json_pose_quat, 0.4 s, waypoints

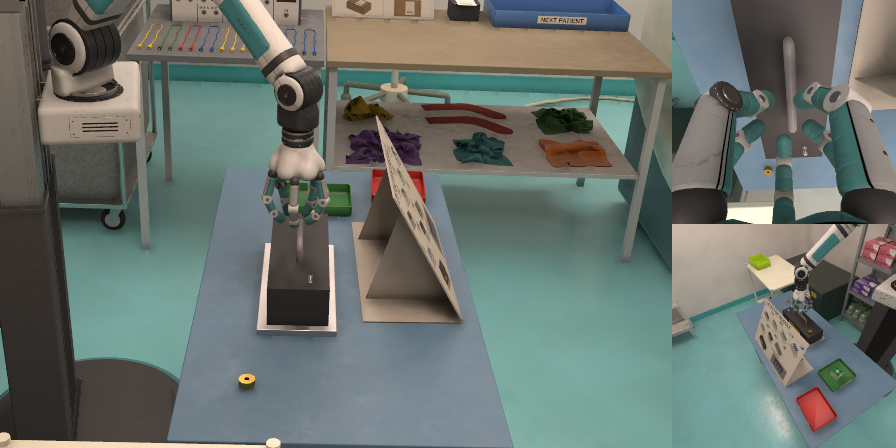R 456 -374 991, 0 -1 -100, 38 -92 1, 40, tips 0 -28 147, 27 -8 147, 16 23 147, -17 23 147, -27 -9 147. Base. Camera 204 -1991 1802, 18 87 -45, 98 -18 4
{"arm": {"position": [0.456, -0.374, 0.991], "rotation": [0.003, 0.981, 0.196, -0.001], "gripper": 0.040, "thumb": [0.000, -0.028, 0.147], "index": [0.027, -0.008, 0.147], "middle": [0.016, 0.023, 0.147], "ring": [-0.017, 0.023, 0.147], "little": [-0.027, -0.009, 0.147]}, "base": [0.000, 0.000, 0.000]}

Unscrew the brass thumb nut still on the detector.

{"arm": {"position": [0.509, -0.245, 0.980], "rotation": [0.000, 1.000, -0.017, -0.001]}}
